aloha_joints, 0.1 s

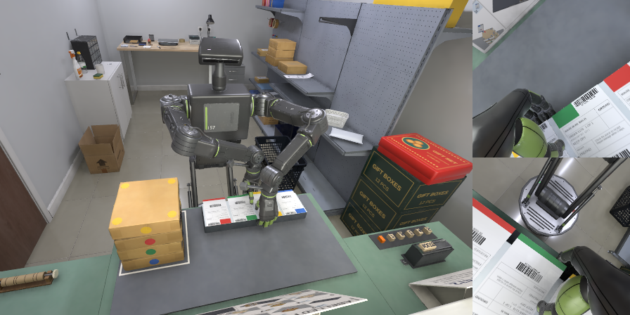R joints 93 -5 -111 96 -94 69 103, 375 87 858, 65 0 -76, -76 1 -65, 51, tips 15 17 124, 21 81 126, 4 83 127, -13 79 121, -28 80 110. L joints 101 24 -122 90 -82 60 -118, 463 100 864, -55 0 -83, -83 1 55, 40, tips 15 -21 124, 21 -76 126, 4 -77 126, -13 -73 121, -27 -75 109. Torso joints 415. Base. Camera 1082 -189 1612, -79 22 -57, 23 97 6
[1.760, 0.418, -2.136, 1.572, -1.436, 1.053, -2.068, 0.42, 0.015, -0.021, 0.124, 0.021, -0.076, 0.126, 0.004, -0.077, 0.126, -0.013, -0.073, 0.121, -0.027, -0.075, 0.109, 1.622, -0.091, -1.936, 1.682, -1.637, 1.205, 1.801, 0.53, 0.015, 0.017, 0.124, 0.021, 0.081, 0.126, 0.004, 0.083, 0.127, -0.013, 0.079, 0.121, -0.028, 0.080, 0.110, 0.415, 0.000, 0.000, 0.000]

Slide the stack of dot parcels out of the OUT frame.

[1.743, 0.432, -2.154, 1.586, -1.441, 1.046, -2.052, 0.26, 0.015, -0.022, 0.124, 0.021, -0.062, 0.123, 0.004, -0.059, 0.121, -0.012, -0.067, 0.120, -0.027, -0.075, 0.110, 1.563, -0.098, -1.918, 1.650, -1.709, 1.229, 1.793, 0.34, 0.014, 0.017, 0.124, 0.021, 0.069, 0.124, 0.004, 0.067, 0.123, -0.013, 0.075, 0.121, -0.027, 0.080, 0.110, 0.422, 0.000, 0.000, 0.000]
